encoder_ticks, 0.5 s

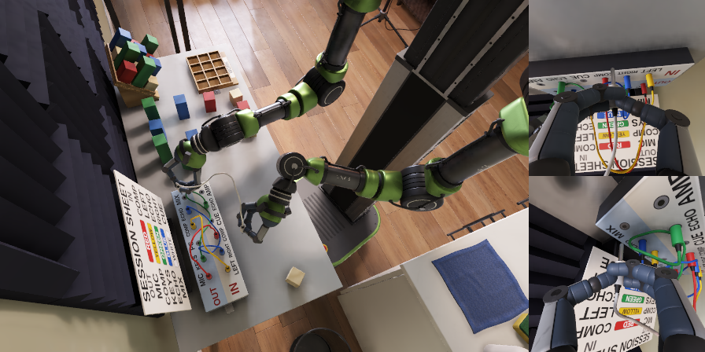R joints 2 -5 103 -28 -40 -100, 611 -237 900, 63 26 -73, -53 83 -16, 0, tips 0 -8 128, 12 -3 127, -12 12 132. L joints -46 1 96 -61 -83 -52, 526 -24 890, 67 -15 -73, 36 92 14, 0, tips 0 7 128, 12 2 127, -12 -13 132. Torso joints 673. Base. Camera 679 177 1747, -32 -32 -89, -80 60 7
2074,1994,3223,1730,1589,905,0,0,-8,128,12,-3,127,-12,12,132,1528,2057,3140,1357,1101,1454,0,0,7,128,12,2,127,-12,-13,132,673,0,0,2048

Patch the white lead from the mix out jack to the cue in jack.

2075,1993,3190,1709,1619,931,0,0,4,123,12,-10,120,-12,-15,105,1532,2060,3144,1368,1106,1457,0,0,-9,118,12,10,120,-12,13,113,673,0,0,2048
